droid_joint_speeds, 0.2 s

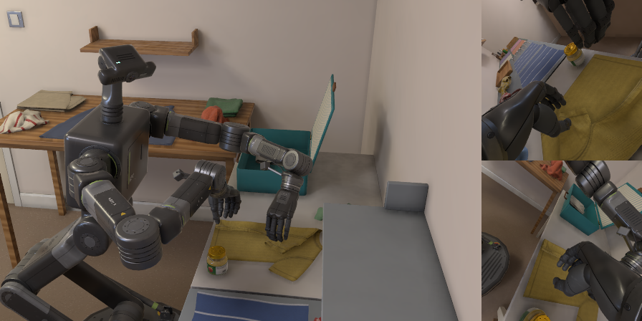R joints 93 51 -82 125 94 -59 -7, 377 -77 120, 1 0 -100, 17 99 0, 22, tips 15 28 124, 21 65 125, 4 65 125, -13 66 122, -28 68 109. L joints 86 7 -75 54 107 -79 -67, 545 -50 61, -1 0 -100, 35 94 0, 30, tips 15 -24 124, 21 -69 125, 4 -69 125, -12 -70 122, -28 -72 109. Torso joints 208. Base. Camera 636 -1375 951, -13 89 -44, 99 15 0

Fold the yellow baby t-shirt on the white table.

[-0.12, -0.54, -0.14, -0.09, -0.37, 0.12, 0.26, 0.77, 0.000, 0.000, 0.000, 0.000, 0.000, 0.000, 0.000, 0.000, 0.000, 0.000, 0.000, 0.000, 0.000, 0.000, 0.000, -0.02, -0.08, 0.01, -0.16, 0.01, -0.07, -0.19, 0.69, 0.000, 0.000, 0.000, 0.000, 0.000, 0.000, 0.000, 0.000, 0.000, 0.000, 0.000, 0.000, 0.000, 0.000, 0.000, -0.001, 0.000, 0.000, 0.00]
